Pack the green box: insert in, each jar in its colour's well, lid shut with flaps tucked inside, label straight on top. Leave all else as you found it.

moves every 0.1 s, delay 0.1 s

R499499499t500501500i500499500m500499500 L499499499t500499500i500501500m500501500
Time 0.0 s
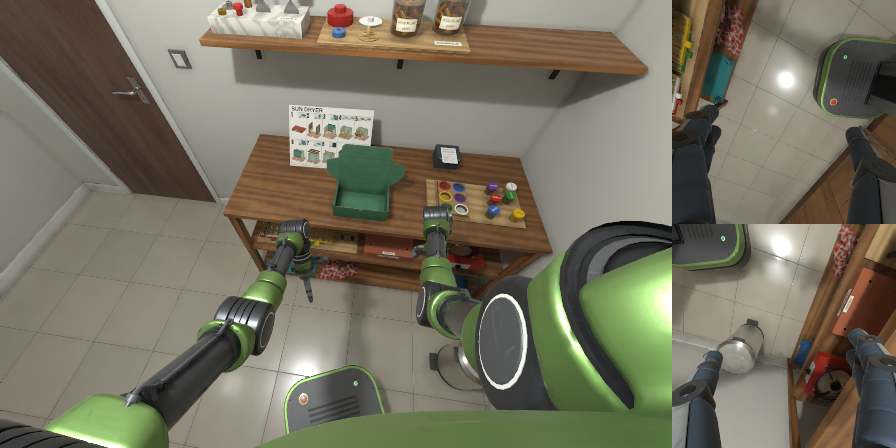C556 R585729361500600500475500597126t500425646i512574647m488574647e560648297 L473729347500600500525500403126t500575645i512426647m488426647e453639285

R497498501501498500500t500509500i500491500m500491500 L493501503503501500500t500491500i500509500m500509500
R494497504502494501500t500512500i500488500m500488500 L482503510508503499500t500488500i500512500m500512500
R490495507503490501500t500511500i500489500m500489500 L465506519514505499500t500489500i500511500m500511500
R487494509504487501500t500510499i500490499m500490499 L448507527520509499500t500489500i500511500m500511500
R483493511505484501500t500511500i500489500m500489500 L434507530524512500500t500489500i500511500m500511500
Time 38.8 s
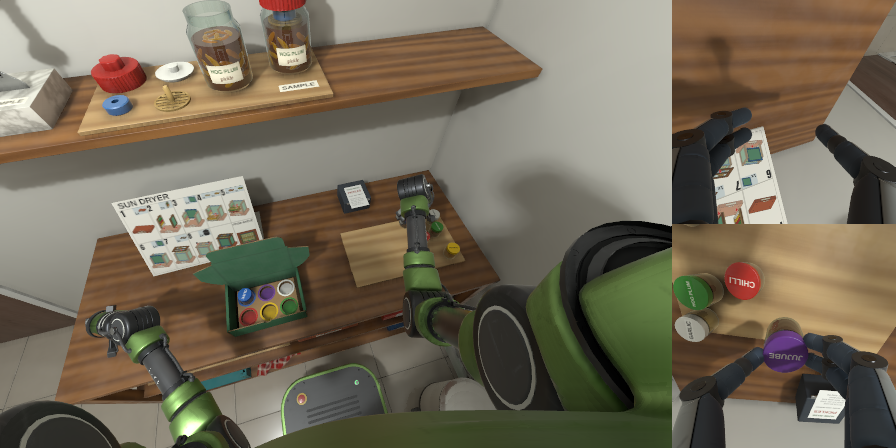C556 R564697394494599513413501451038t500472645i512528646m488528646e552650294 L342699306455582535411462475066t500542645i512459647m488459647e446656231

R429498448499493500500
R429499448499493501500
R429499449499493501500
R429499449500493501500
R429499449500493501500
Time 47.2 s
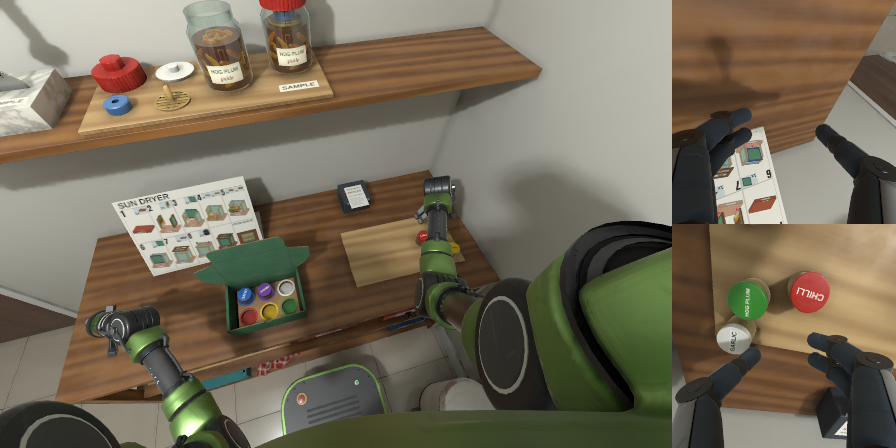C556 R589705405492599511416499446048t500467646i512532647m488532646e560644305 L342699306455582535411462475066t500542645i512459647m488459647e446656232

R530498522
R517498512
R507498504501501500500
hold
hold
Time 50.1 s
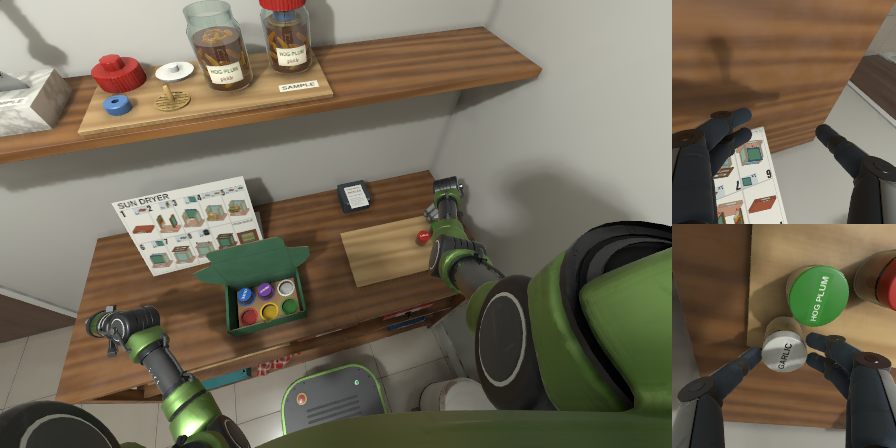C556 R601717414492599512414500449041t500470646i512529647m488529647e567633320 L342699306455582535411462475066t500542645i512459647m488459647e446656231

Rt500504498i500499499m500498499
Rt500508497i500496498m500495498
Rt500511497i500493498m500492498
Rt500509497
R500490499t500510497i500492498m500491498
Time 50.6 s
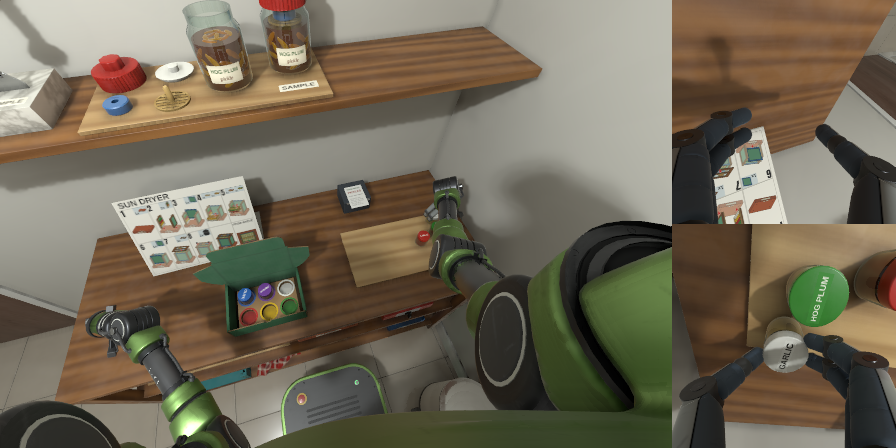C556 R601717414492599512414500449039t500472645i512528646m488528646e567633320 L342699306455582535411462475066t500542645i512459647m488459647e446656231

R499475499
R499459498t500509498
R498448497
R488450491500499499500
R471461480500497500500
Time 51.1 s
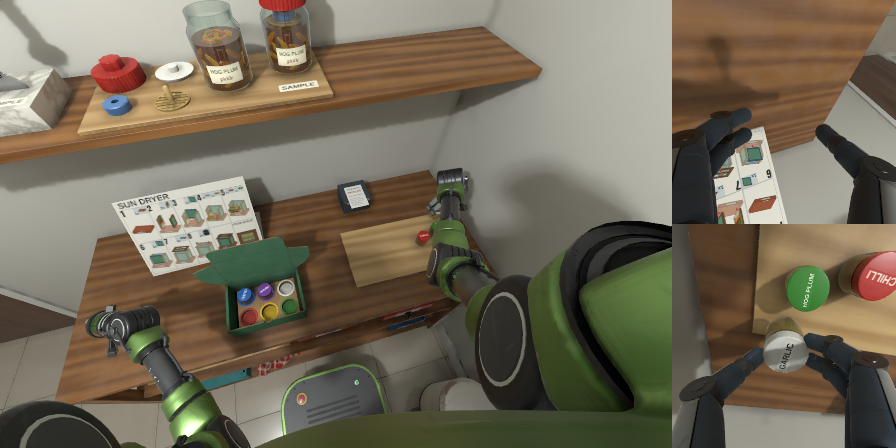C556 R601705414493599512414500449038t500472645i512528646m488528646e566636316 L342699306455582535411462475066t500542645i512459647m488459647e446656231

R453476468500495500500
R440487460500494500500
R433494455500494500500
R430497453500494500500
R430499453499494501500
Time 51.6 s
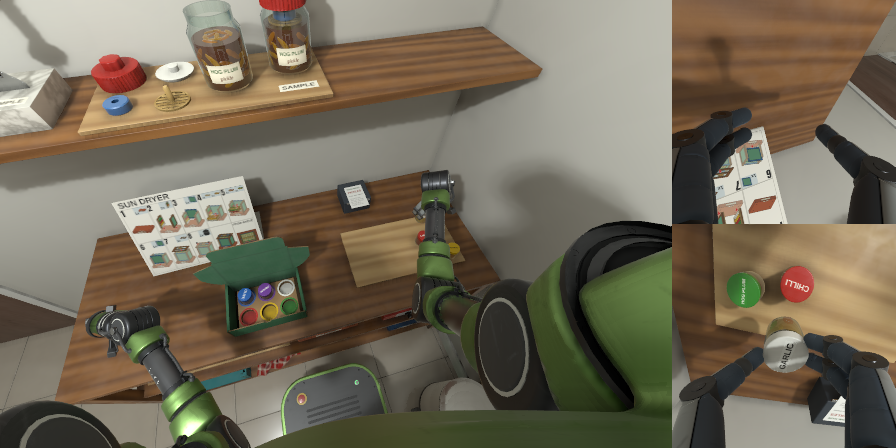C556 R580697400493599512418501443038t500472645i512528646m488528646e558647300 L342699306455582535411462475066t500542645i512459647m488459647e446656231

R430499453499494501500
R430499453499494501500
R430499453500494500500
R430499453500493500500
R430499453500493501500
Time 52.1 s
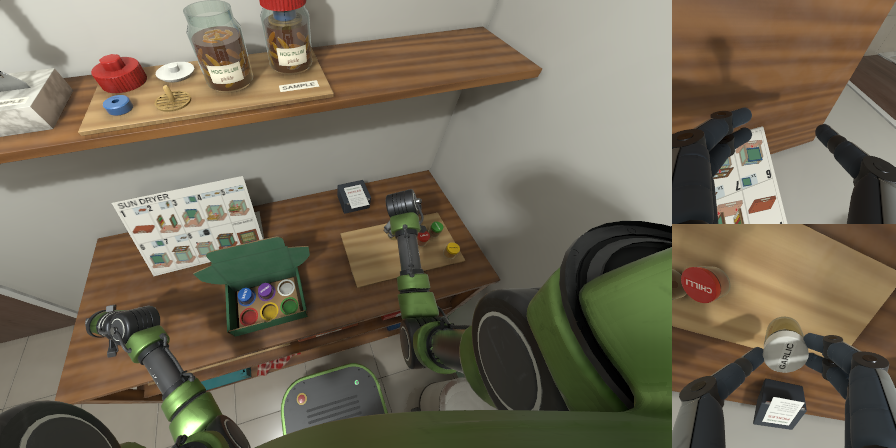C556 R551697381492599511423501436038t500472645i512528646m488528646e550654281 L342699306455582535411462475066t500542645i512459647m488459647e446656232

R430499453500493501500
R430500453499494501500
R430500453499494501500
R430499453499494501500
R429499454500493501500
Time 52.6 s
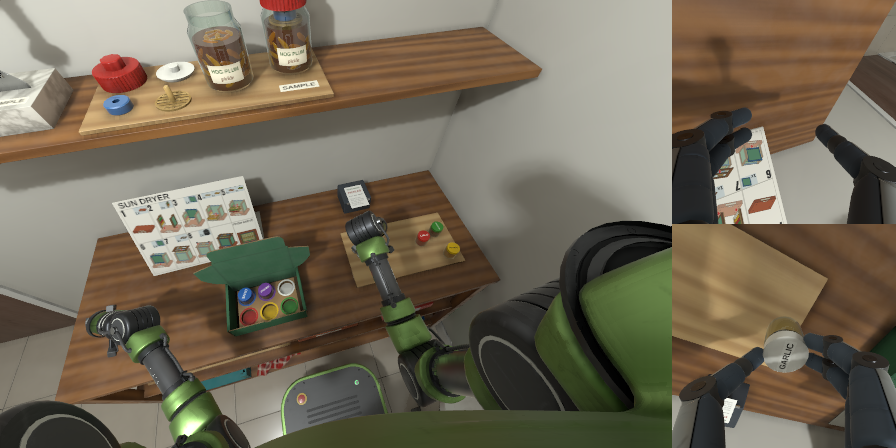C556 R522697362491599510429500429038t500472645i512528646m488528646e549655267 L342699306455582535411462475066t500542645i512459647m488459647e446656232

R428499456500493501500
R426500459500493501500
R424500464499494501500
R422501470499494501500
R419501476499494500500
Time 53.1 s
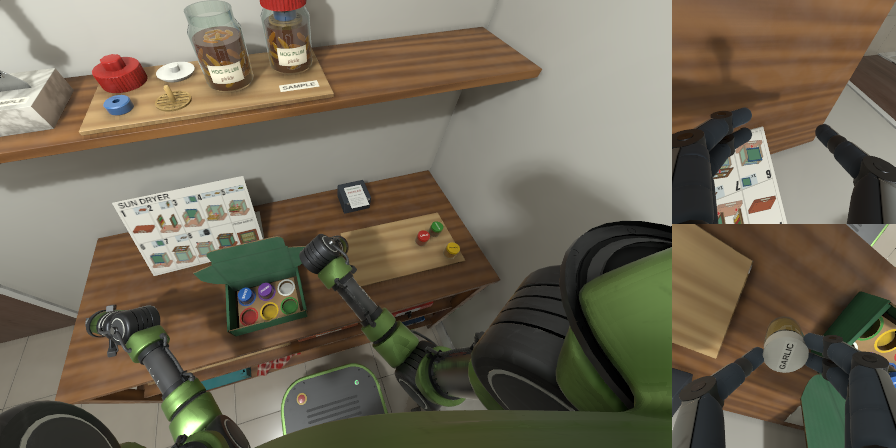C556 R493696346490599509436500423038t500472645i512528646m488528646e547655265 L342699306455582535411462475066t500542645i512459647m488459647e446656232

R419502481499493500500
R420501485500493501500
R432506488500494501500
R449515491
R469526494
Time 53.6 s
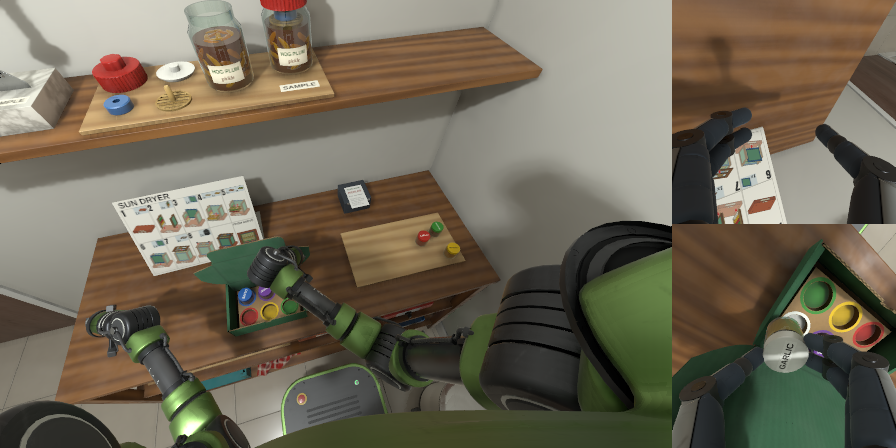C556 R462698339489599508443500418038t500472645i512528646m488528646e532653274 L343699306455582535411462475066t500542645i512459647m488459647e446656232

R485534497
R495531498
R500520499
hold
hold
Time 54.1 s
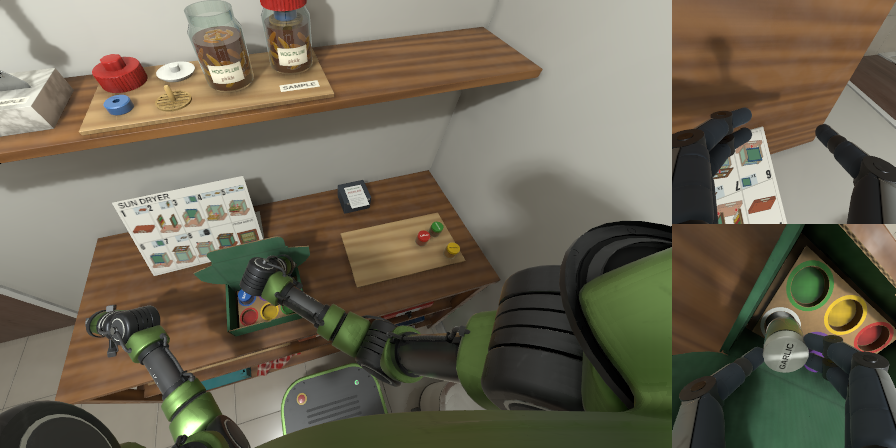C556 R455709338489599508444500417038t500472645i512528646m488528646e527651276 L343699306455582535411462475066t500542645i512459647m488459647e446656232

hold
R501499500
hold
R502503503499499501500
R503508505498499502500
R504513505498500502500
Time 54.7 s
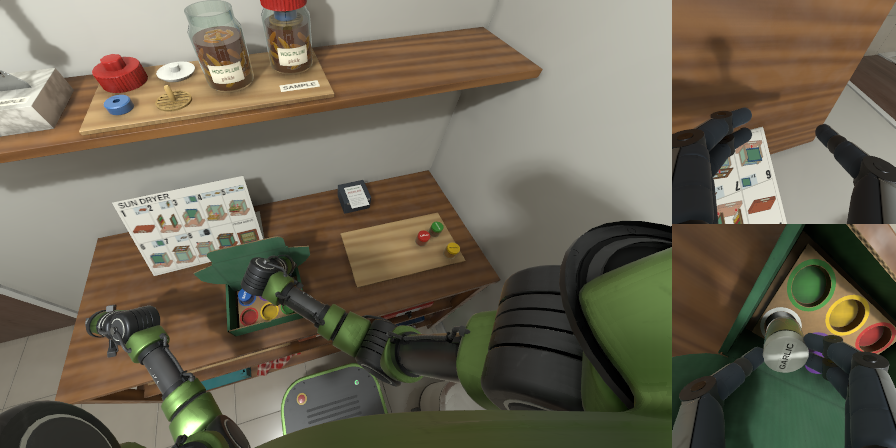C556 R456710338488599507444499417038t500472645i512528646m488528646e527651276 L342699306455582535411462475066t500542645i512459647m488459647e446656232

R503516503
R502517501
R501517500500500501500
R501512499
hold
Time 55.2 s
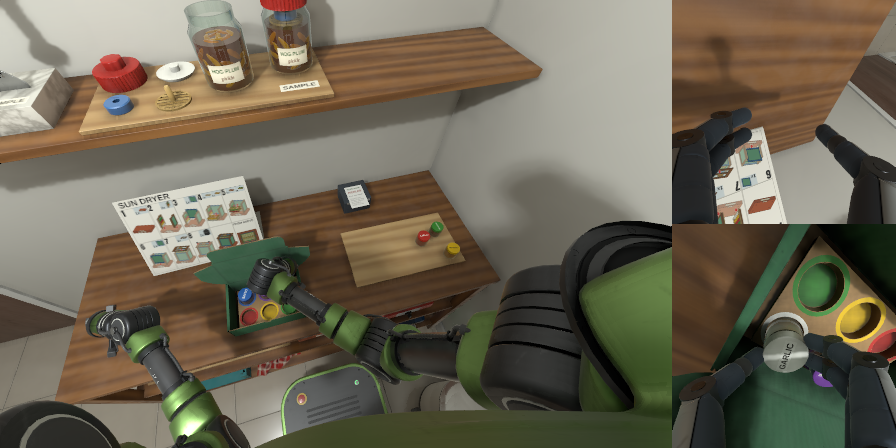C556 R456717339486599506444497417038t500472645i512528646m488528646e527651277 L342699306455582535411462475066t500542645i512459647m488459647e446656232

hold
hold
Rm500490497
hold
hold
hold
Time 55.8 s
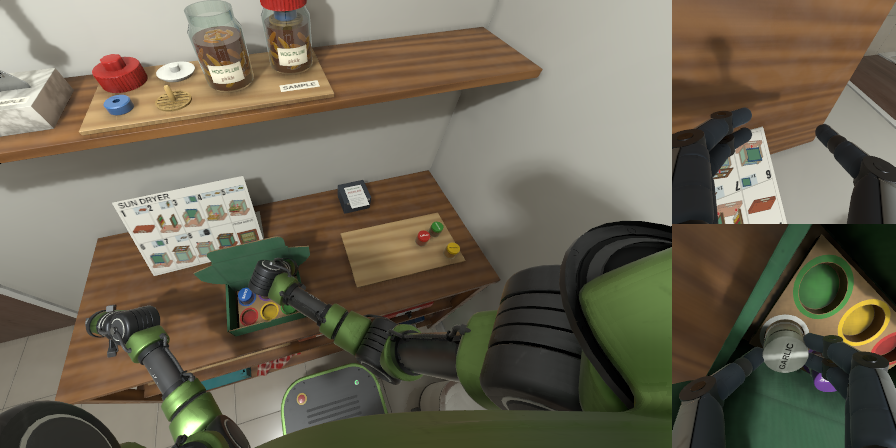C556 R456718339486599506444497417038t500472645i512528646m488528646e527651276 L342699306455582535411462475066t500542645i512459647m488459647e446656232

R502499500
hold
hold
R502499499
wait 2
Rt500505499i500496499m500495499
Rt500501500i500499500m500499500
Rt500498500i500502500m500501500
Rt500497500i500503500m500503500
Rt500497500i500503500
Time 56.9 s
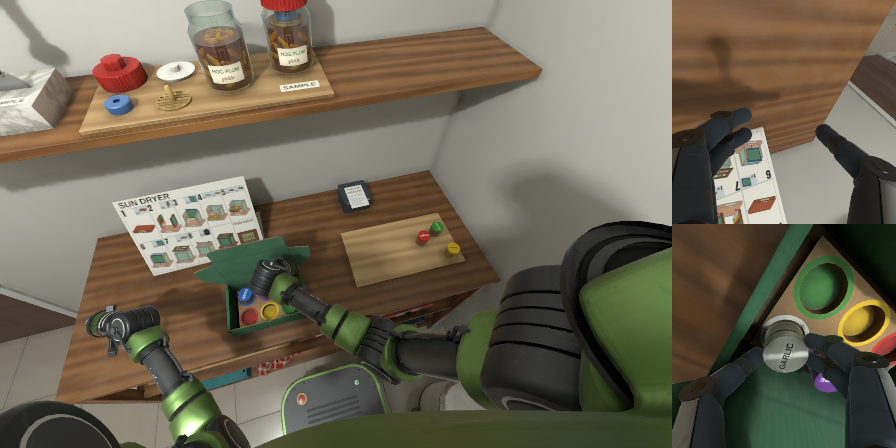C556 R456718339486599506444497417040t500471645i512529646m488529646e527651276 L343699306455582535411462475066t500542645i512459647m488459647e446656232

hold
Rt500497500i500501500
hold
R502491500
R502475500
R509464501500501500500t500498500
R522461502499503500500
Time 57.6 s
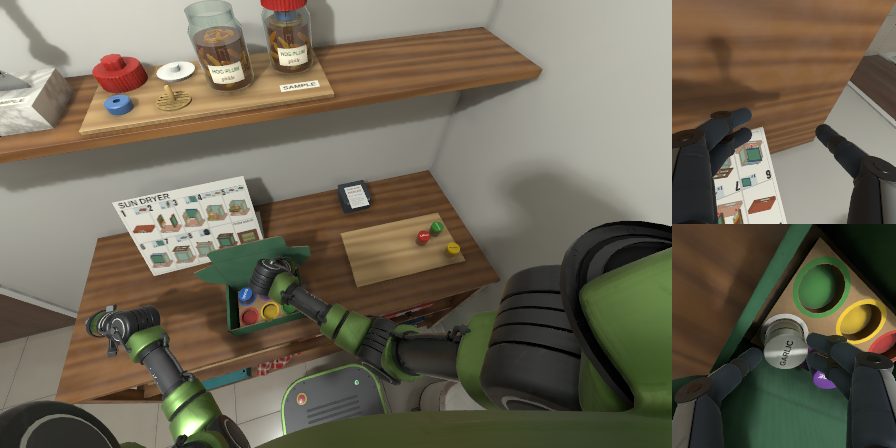C556 R457716339486599506444497417046t500468645i512531646m488531646e528651276 L343699306455582535411462475066t500542645i512459647m488459647e446656232

R542469503498506500500
R562480505497510500500
R576490508497512500500i500501500m500501500
R583495512497513500500
R585498516497514499500
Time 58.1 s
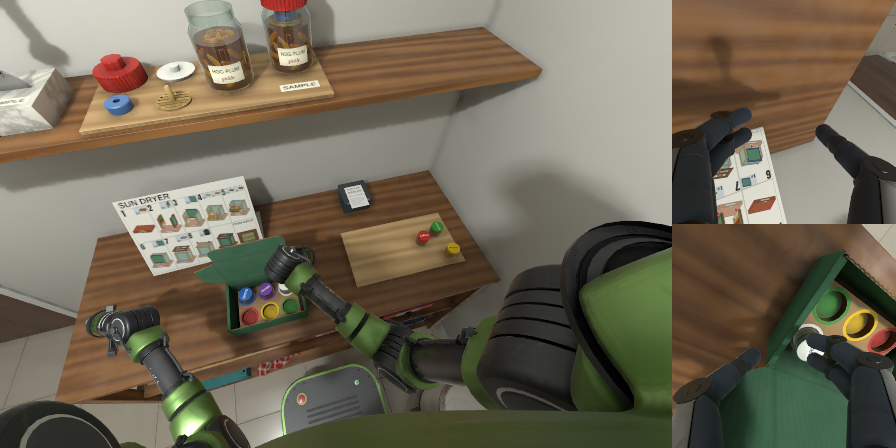C556 R474705342486599504436495423047t500467645i512531646m488531646e538654272 L343699306455582535411462475066t500542645i512459647m488459647e446656232

R584499520497514499500
R582499525497514499500t500500501
R580500530497514499500
R580500534498514499500
R579500536498514499500
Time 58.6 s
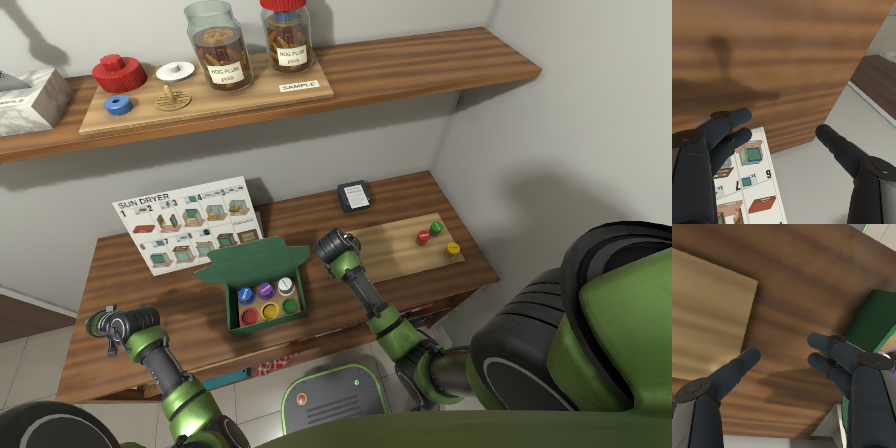C556 R508704351487599502423491437048t500467646i512532646m488532646e548655266 L342699306455582535411462475066t500542645i512459647m488459647e446656232

R579500537498514499500
R579500538497514499500
R579501538497513499500
R579500538497513499500
R579500538498514499500
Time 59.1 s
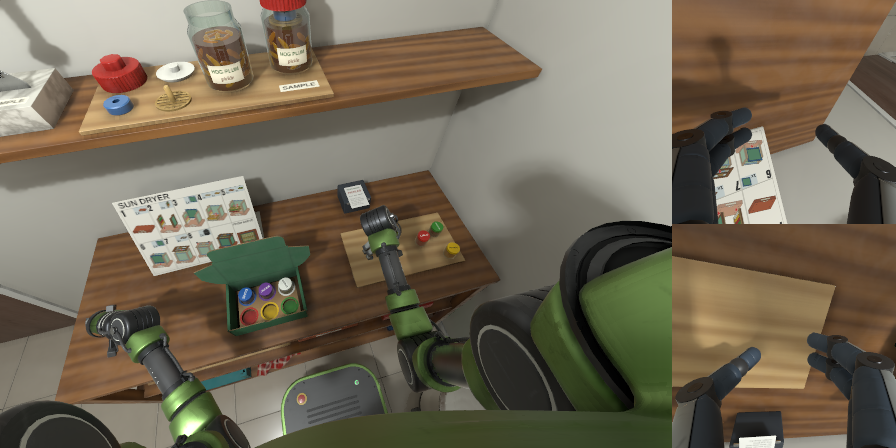C556 R539704366487599500412489454048t500467646i512532646m488532646e548655273 L342699306455582535411462475066t500542645i512459647m488459647e446656232

R579500538498514499500
R578500537498514499500
R575500536498513499500
R566499532498511499500
R555499526498509499500
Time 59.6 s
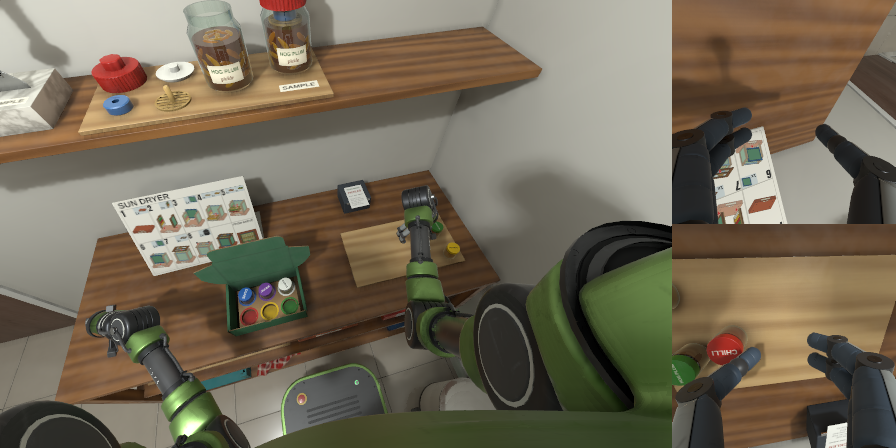C556 R571705381487599499405487472048t500467646i512532646m488532646e553651291 L342699306455582535411462475066t500542645i512459647m488459647e446656232

R539499518499507499500
R522499509
R509499503500502499500
hold
hold
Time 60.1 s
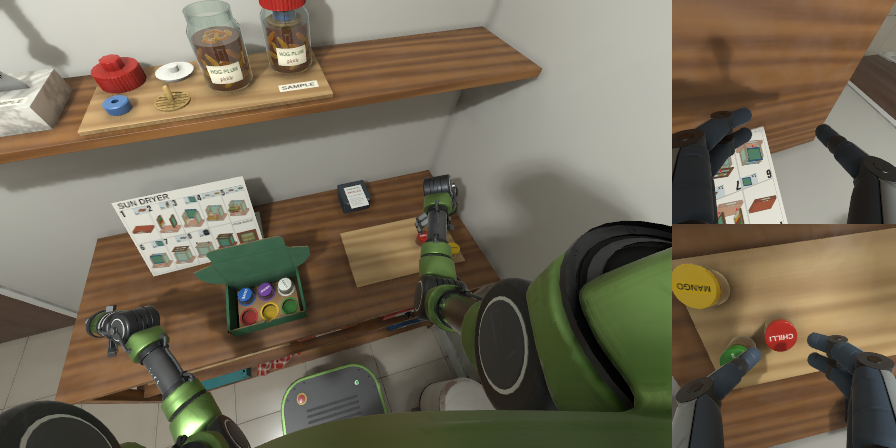C556 R586705388488599498403487481048t500467646i512532646m488532646e559646301 L342699306455582535411462475066t500542645i512459647m488459647e446656231

R500499500
R500501500t500496500i500504501m500504501
R499509500
R498519499i500504500m500504500
R498524499
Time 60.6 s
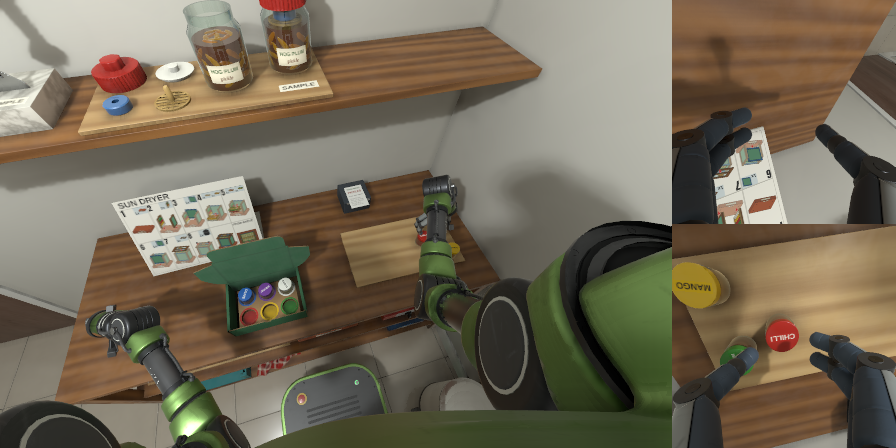C556 R586706389488599498402488481054t500464646i512535647m488535647e559646302 L342699306455582535411462475066t500542645i512459647m488459647e446656232

R499524499
R499523499
R500521499
R500514499
R500507499
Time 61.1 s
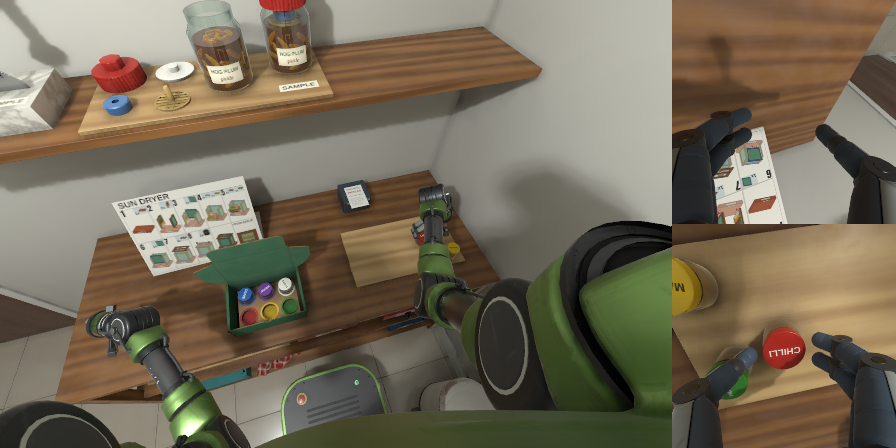C556 R586716389488599497403488481056t500463646i512537646m488536646e559646303 L342699306455582535411462475066t500542645i512459647m488459647e446656232

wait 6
R499499499
hold
hold
hold
Rt500504500i500496500m500496500
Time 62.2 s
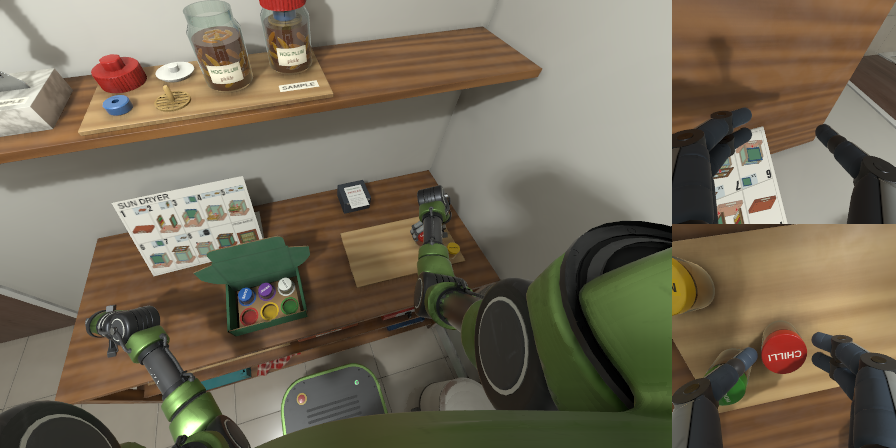C556 R586718389488599498403488481056t500463646i512537646m488537646e559646303 L342699306455582535411462475066t500542645i512459647m488459647e446656232

Rt500512500i500488500m500488500
Rt500512500i500488500m500488500
Rt500511500i500488500m500488500
Rt500501499i500500499m500501500
Rt500505497i500497498m500498498
Rt500510496i500494498m500495498
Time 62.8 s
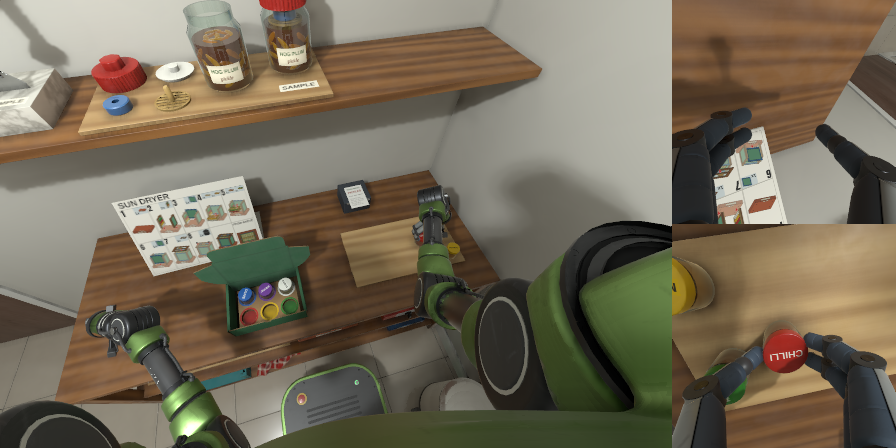C556 R586717389488599498403488481040t500471647i512528647m488528647e559646303 L342699306455582535411462475066t500542645i512459647m488459647e446656232

Rm500494498
R500496499t500510497i500491498m500492498
R500482499t500510498
R500466498
R498452498
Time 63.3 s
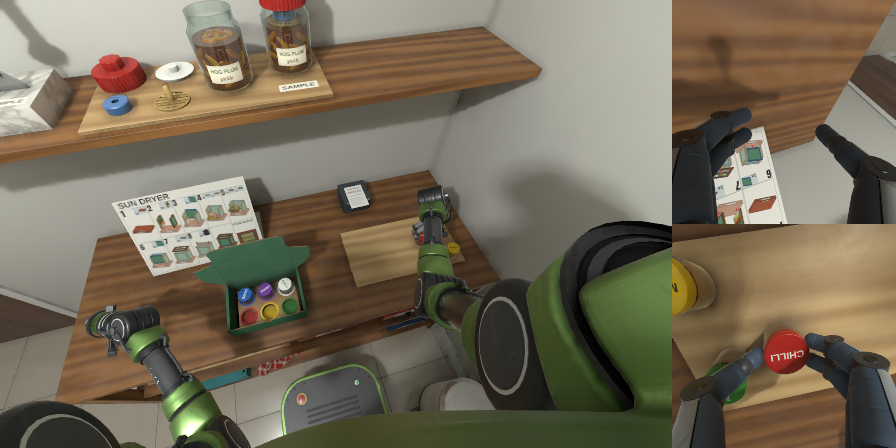C556 R585716388488599498402488481039t500473645i512529646m488528646e559646302 L342699306455582535411462475066t500542645i512459647m488459647e446656231

R493447495500499500500
R475457487500496500500
R454471478500492500500
R436485470499490500500
R427493465499488500500
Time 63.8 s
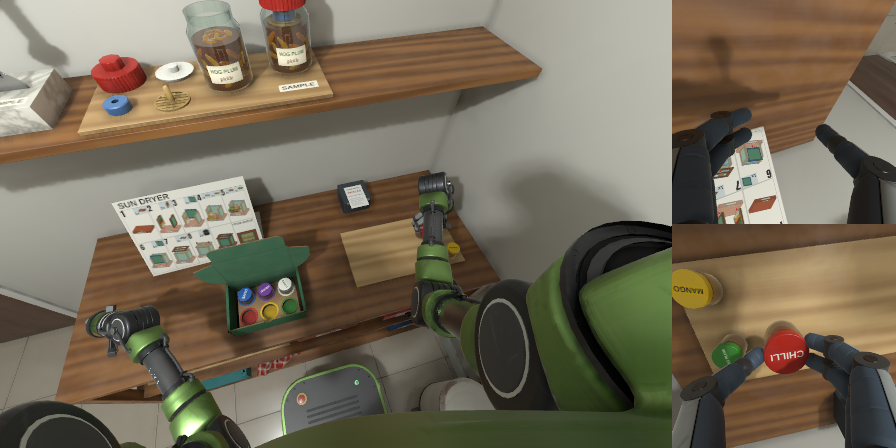C556 R579699385489599498403488478039t500473645i512529646m488528646e556648297 L342699306455582535411462475066t500542645i512459647m488459647e446656231

R423497462500488500500
R422499462500488501500
R422500462500488501500
R422500462499487501500
R422500462499487501500
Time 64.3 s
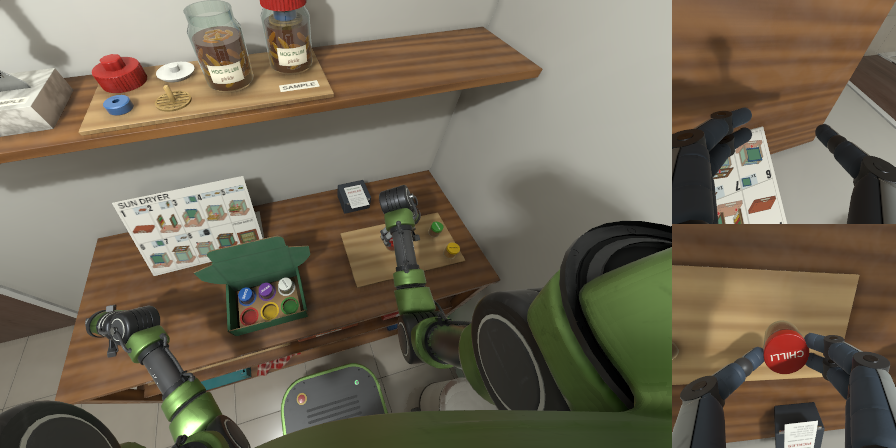C556 R548697371490599496408489462039t500473645i512529646m488528646e548653282 L342699306455582535411462475066t500542645i512459647m488459647e446656232

R421500462499487501500
R421500462500488501500
R421500462500488501500
R421500462500488501500
R421500463499487501500
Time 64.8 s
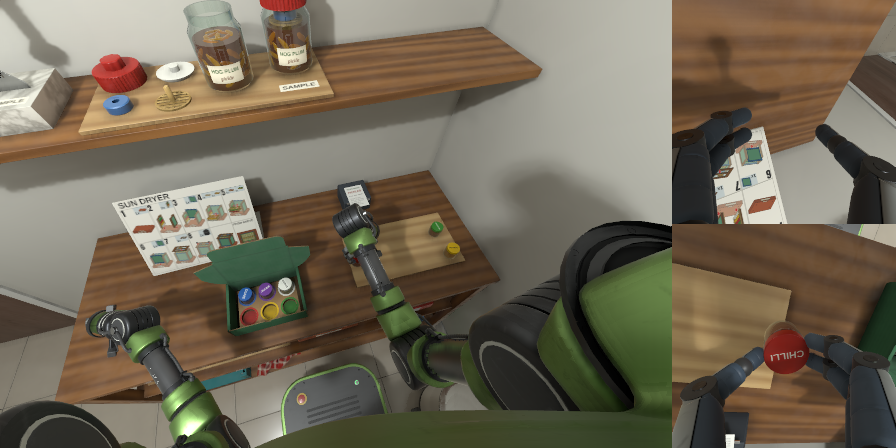C556 R516698356491599494416489446039t500473645i512529646m488528646e545655274 L342699306455582535411462475066t500542645i512459647m488459647e446656232

R421500463499487501500
R421499463499487501500
R421499462500488501500
R421499462500488501500
R421500462500488501500
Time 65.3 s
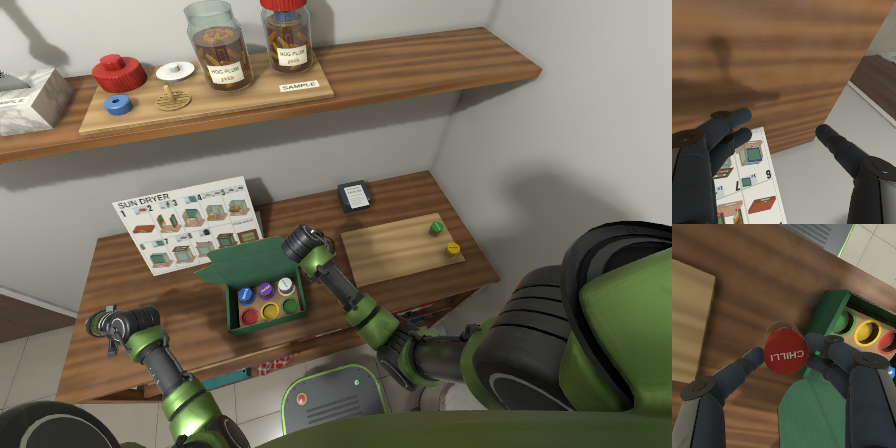C556 R484698341492599492428489432039t500473645i512529646m488528646e537654274 L342699306455582535411462475066t500542645i512459647m488459647e446656232

R420499463499487501500
R420499463499487501500
R421499463499487501500
R423499463500488501500
R427501464500489501500
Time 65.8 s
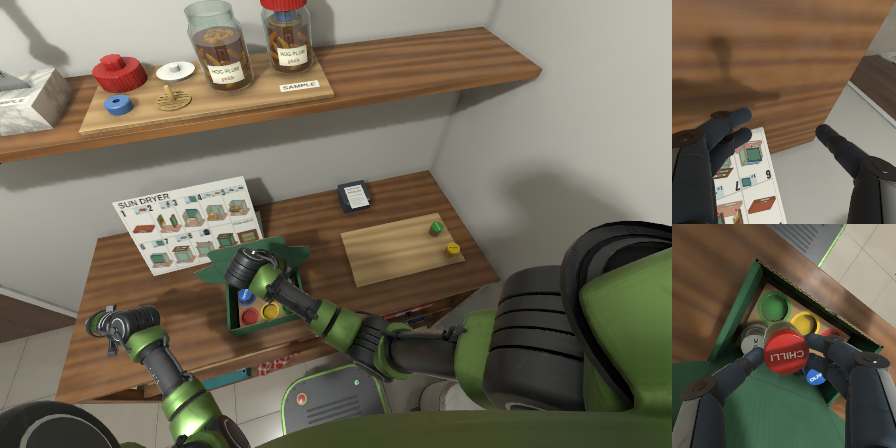C556 R451698325494599490441488420039t500473645i512529646m488528646e521649277 L342699306455582535411462475066t500542645i512459647m488459647e446656232

R440508470500491501500
R457519478500493501500
R476529487
R490534494
R498526498
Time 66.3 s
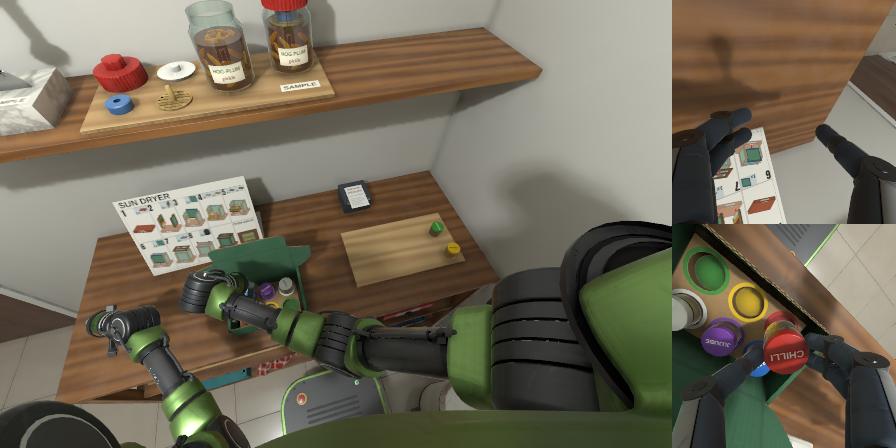C556 R428703314495599490451488413039t500473645i512529646m488528646e505642277 L343699306455582535411462475066t500542645i512459647m488459647e447656232

hold
hold
R501501499500500500500
hold
hold
